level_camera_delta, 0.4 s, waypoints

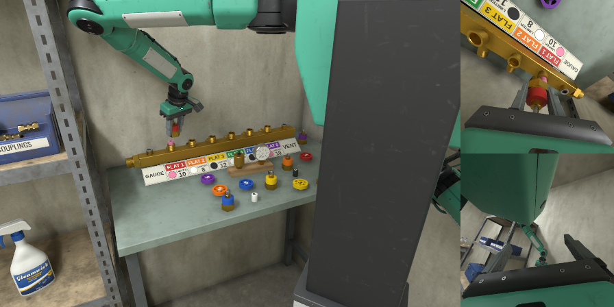R 325 277 664, -75 -60 28, 58 -41 70, 110. L -218 446 1092, -22 95 20, -67 0 -75, 38. Base. Camera 609, -1 45 89, 100 2 0

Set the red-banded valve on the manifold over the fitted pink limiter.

R500500500 L484508495500497500491 B500500500
